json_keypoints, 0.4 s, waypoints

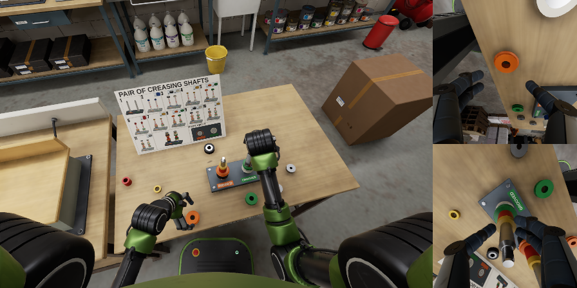R 470 -144 146, -1 2 -100, -96 26 1, 30, tips 0 -23 144, 12 24 146, -12 24 146. L 260 103 76, -6 -37 -93, 100 0 -6, 71, tips 0 45 145, 12 -43 146, -12 -43 146. Base. Head 0 58. Camera 100 0 857, 52 0 -85, 0 -100 0
{"right": {"points": [471.8, -146.1, 265.5, 494.8, -150.9, 145.1, 446.2, -137.7, 145.9], "thumb": [0.0, -23.5, 144.5], "index": [11.5, 23.5, 146.0], "middle": [-11.5, 24.4, 146.0]}, "left": {"points": [267.2, 148.0, 186.7, 305.5, 103.4, 72.7, 214.8, 103.4, 78.4], "thumb": [0.0, 44.6, 145.2], "index": [11.5, -43.5, 146.5], "middle": [-11.5, -43.3, 146.1]}, "base": [0.0, 0.0, 0.000], "head": [-0.001, 1.019]}

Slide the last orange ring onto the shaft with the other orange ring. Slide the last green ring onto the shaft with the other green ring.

{"right": {"points": [471.8, -146.1, 265.7, 501.4, -152.6, 145.3, 439.8, -135.9, 146.2], "thumb": [0.0, -31.0, 145.4], "index": [11.5, 29.9, 147.0], "middle": [-11.5, 29.9, 146.1]}, "left": {"points": [267.3, 147.9, 186.7, 305.9, 103.3, 72.6, 214.8, 103.4, 78.4], "thumb": [0.0, 44.4, 145.2], "middle": [-11.5, -43.2, 146.1]}, "base": [0.1, 0.1, 0.000]}
